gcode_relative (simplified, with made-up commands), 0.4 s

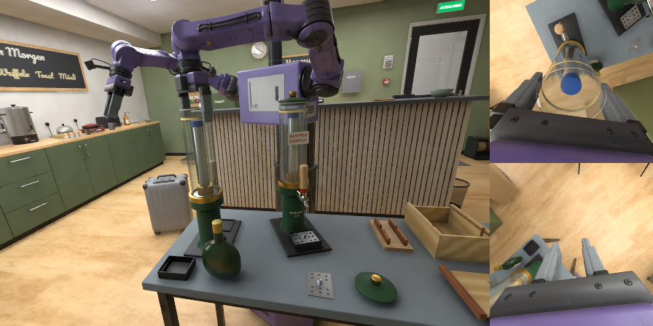R 674 -246 471, 42 1 -91, 0 -100 -1, 36. L 536 57 446, 0 0 -100, 0 100 0, 94. Base. Camera 924 621 498, -69 -67 -29, -68 73 -7

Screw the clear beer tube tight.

T2 G91 G1 X0.0 Y-0.3 Z1.9 A0.0 B0.0 C41.8 S94.0
